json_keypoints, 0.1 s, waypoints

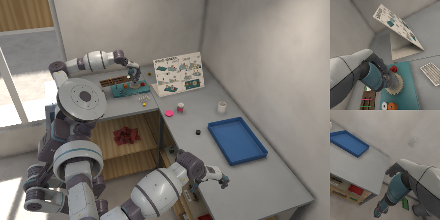R 661 -496 315, 0 0 -100, 100 0 0, 119, tips 21 -14 152, 30 130 154, 6 130 155. L 554 722 113, 0 -1 -100, -90 -44 0, 14, tips 21 -41 152, 33 -77 154, 8 -74 154. Base. Camera 239 -1111 1387, 23 72 -66, 96 -27 4
{"right": {"points": [661.2, -495.7, 434.8, 591.8, -495.7, 314.7, 730.8, -495.7, 314.8], "thumb": [21.3, -13.6, 151.9], "index": [29.9, 129.6, 153.6], "middle": [5.8, 130.3, 154.5]}, "left": {"points": [553.4, 723.0, 233.1, 538.6, 714.7, 113.1, 569.2, 729.6, 113.1], "thumb": [21.3, -41.2, 152.5], "index": [33.2, -77.1, 153.9], "middle": [8.5, -74.2, 154.2]}, "base": [0.0, 0.0, 0.000]}

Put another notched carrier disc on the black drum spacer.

{"right": {"points": [661.3, -495.6, 434.8, 591.8, -495.6, 314.7, 730.8, -495.6, 314.8], "thumb": [21.2, -13.5, 151.9]}, "left": {"points": [553.4, 723.2, 232.6, 544.9, 717.9, 112.6, 563.0, 726.7, 112.6], "thumb": [21.3, -48.2, 150.5], "index": [32.5, -72.7, 152.9], "middle": [8.2, -70.1, 152.4]}, "base": [0.5, 0.5, 0.001]}
